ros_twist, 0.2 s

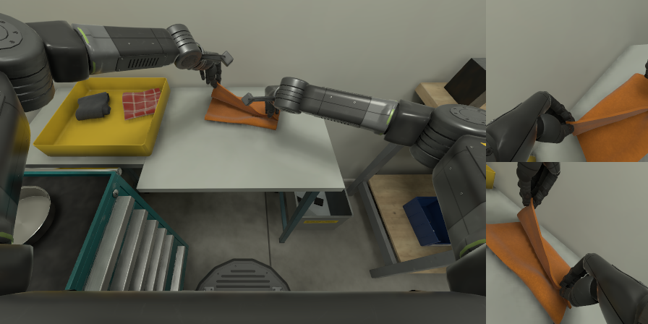R 608 -89 43, 17 1 -98, 98 7 17, 0, tips 14 38 125, 20 50 125, 5 49 125, -12 47 122, -28 49 110. L 679 93 106, 13 -3 -99, -95 27 -14, 0, tips 14 -41 125, 22 -53 126, 4 -45 124, -13 -47 122, -28 -49 109. Base. Head 0 55. Camera 73 0 533, 56 0 -83, 0 -100 0

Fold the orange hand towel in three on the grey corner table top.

right_twist: {linear: {x: 0.011, y: -0.011, z: 0.042}, angular: {x: 0.00, y: 0.02, z: -0.10}}
right_gripper: {position: 0.000}
right_thumb: {thumb_x: 0.000, thumb_y: 0.000, thumb_z: 0.000}
right_index: {index_x: 0.000, index_y: 0.000, index_z: 0.000}
right_middle: {middle_x: 0.000, middle_y: 0.000, middle_z: 0.000}
right_ring: {ring_x: 0.000, ring_y: 0.000, ring_z: 0.000}
right_little: {little_x: 0.000, little_y: 0.000, little_z: 0.000}
left_twist: {linear: {x: 0.000, y: 0.005, z: 0.000}, angular: {x: 0.00, y: 0.05, z: 0.04}}
left_gripper: {position: 0.000}
left_thumb: {thumb_x: 0.000, thumb_y: 0.000, thumb_z: 0.000}
left_index: {index_x: 0.000, index_y: 0.000, index_z: 0.000}
left_middle: {middle_x: 0.000, middle_y: 0.000, middle_z: 0.000}
left_ring: {ring_x: 0.000, ring_y: 0.000, ring_z: 0.000}
left_little: {little_x: 0.000, little_y: 0.000, little_z: 0.000}
cmd_vel: {linear: {x: 0.000, y: 0.000}, angular: {z: 0.00}}
head: {pan: 0.00, tilt: 0.00}
